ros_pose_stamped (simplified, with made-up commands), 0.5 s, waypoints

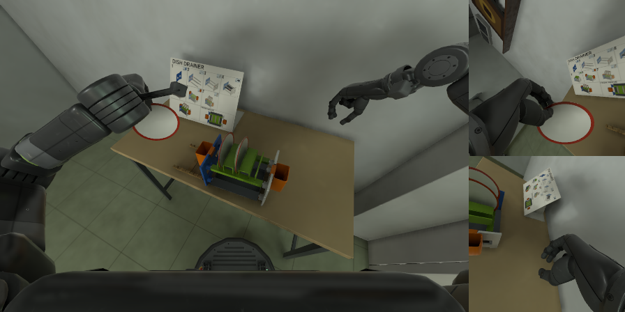R 481 -335 294, 0 0 -100, 82 58 0, 20, tips 14 29 125, 24 64 125, 6 64 125, -10 40 66, -22 39 60. L 469 252 349, 42 20 -89, -80 -38 -46, 0, tips 15 -40 123, 23 -55 124, 6 -55 124, -10 -43 56, -21 -40 53. Base. Head 0 52. Camera 84 1 627, 59 0 -81, 0 -100 0
right_pose: {position: {x: 0.4809, y: -0.3350, z: 0.2938}, orientation: {x: 0.459, y: 0.888, z: 0.001, w: 0.002}}
right_gripper: {position: 0.0197}
right_thumb: {thumb_x: 0.0144, thumb_y: 0.0294, thumb_z: 0.1247}
right_index: {index_x: 0.0237, index_y: 0.0643, index_z: 0.1251}
right_middle: {middle_x: 0.0059, middle_y: 0.0637, middle_z: 0.1253}
right_ring: {ring_x: -0.0099, ring_y: 0.0398, ring_z: 0.0661}
right_little: {little_x: -0.0217, little_y: 0.0387, little_z: 0.0597}
left_pose: {position: {x: 0.4689, y: 0.2515, z: 0.3493}, orientation: {x: -0.819, y: 0.521, z: -0.128, w: 0.201}}
left_gripper: {position: 0.0005}
left_thumb: {thumb_x: 0.0148, thumb_y: -0.0395, thumb_z: 0.1234}
left_index: {index_x: 0.0233, index_y: -0.0548, index_z: 0.1236}
left_middle: {middle_x: 0.0062, middle_y: -0.0552, middle_z: 0.1236}
left_ring: {ring_x: -0.0099, ring_y: -0.0434, ring_z: 0.0558}
left_little: {little_x: -0.0210, little_y: -0.0395, little_z: 0.0529}
base: {forward: 0.0000, left: 0.0000, turn_left: 0.000}
head: {pan: 0.001, tilt: 0.906}

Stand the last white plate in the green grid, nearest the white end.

right_pose: {position: {x: 0.4793, y: -0.3373, z: 0.2938}, orientation: {x: 0.459, y: 0.888, z: 0.002, w: 0.003}}
right_thumb: {thumb_x: 0.0145, thumb_y: 0.0294, thumb_z: 0.1247}
right_index: {index_x: 0.0237, index_y: 0.0638, index_z: 0.1258}
right_middle: {middle_x: 0.0059, middle_y: 0.0635, middle_z: 0.1254}
right_ring: {ring_x: -0.0099, ring_y: 0.0398, ring_z: 0.0660}
right_little: {little_x: -0.0214, little_y: 0.0387, little_z: 0.0598}
left_pose: {position: {x: 0.4672, y: 0.2491, z: 0.3510}, orientation: {x: -0.819, y: 0.521, z: -0.128, w: 0.201}}
left_gripper: {position: 0.0000}
left_thumb: {thumb_x: 0.0152, thumb_y: -0.0523, thumb_z: 0.1187}
left_index: {index_x: 0.0225, index_y: -0.0507, index_z: 0.1221}
left_middle: {middle_x: 0.0061, middle_y: -0.0514, middle_z: 0.1214}
left_ring: {ring_x: -0.0101, ring_y: -0.0436, ring_z: 0.0554}
left_little: {little_x: -0.0204, little_y: -0.0395, little_z: 0.0533}
base: {forward: -0.1152, left: -0.0983, turn_left: -0.003}
head: {pan: -0.001, tilt: 0.904}
